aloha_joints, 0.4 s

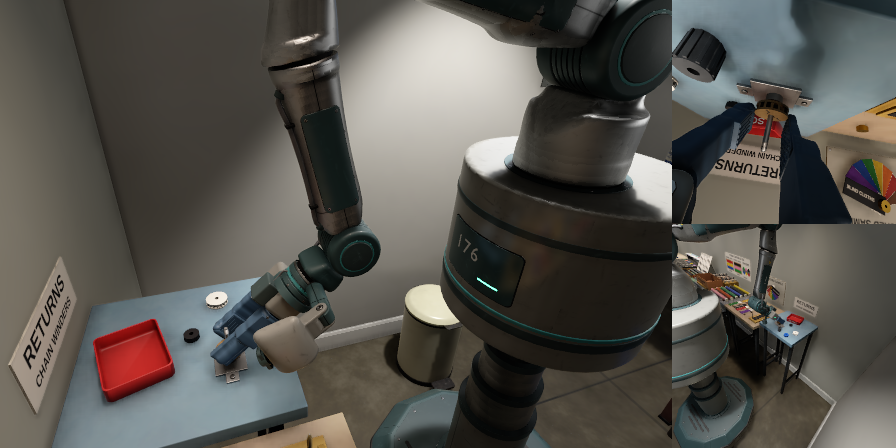R joints 9 69 126 -4 -64 4, 554 -72 39, 76 -7 -65, 14 99 6, 37. Torso joints 247. Base. Camera 580 373 496, -36 -80 -49, -92 40 3
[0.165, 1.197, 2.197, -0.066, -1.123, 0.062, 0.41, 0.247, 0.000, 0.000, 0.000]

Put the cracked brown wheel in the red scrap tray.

[0.172, 1.032, 2.294, -0.083, -1.053, 0.065, 0.32, 0.247, 0.000, 0.000, 0.000]
